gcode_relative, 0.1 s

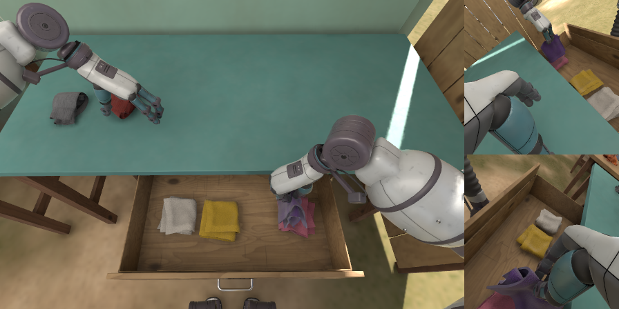R 393 -165 828, 0 -24 -97, 1 97 -24, 2, tips 20 43 154, 30 67 155, 6 65 155. L 594 287 935, 0 6 -100, 10 99 6, 119, tips 21 14 151, 30 -130 153, 6 -130 155. Base. Head 0 60. Camera 175 0 1439, 50 0 -87, 0 -100 0

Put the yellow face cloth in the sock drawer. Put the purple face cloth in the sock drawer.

T1 G91 G1 X-0.1 Y0.9 Z-4.9 A0.0 B0.0 C0.0 S0.0
T2 G91 G1 X11.2 Y9.8 Z-0.2 A-0.4 B0.1 C-0.5 S119.0
